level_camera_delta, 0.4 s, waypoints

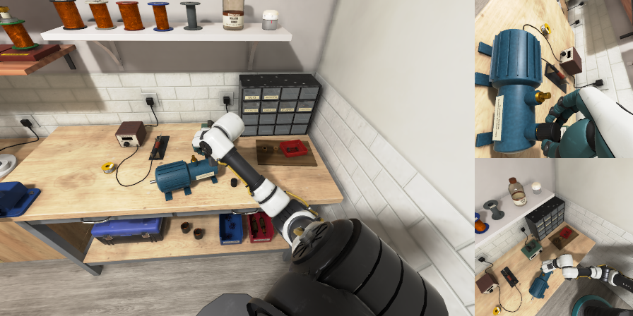R -103 502 567, 10 91 41, -96 -3 29, 20, tips 14 29 124, 24 64 125, 6 63 125, -10 43 56, -22 41 51. Base. Head -46 42. Camera 1465, 1 68 73, 100 -2 0

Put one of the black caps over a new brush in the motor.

R498500500500571499485t502517495i499491497m500491496r500499500l501500500 B500500500
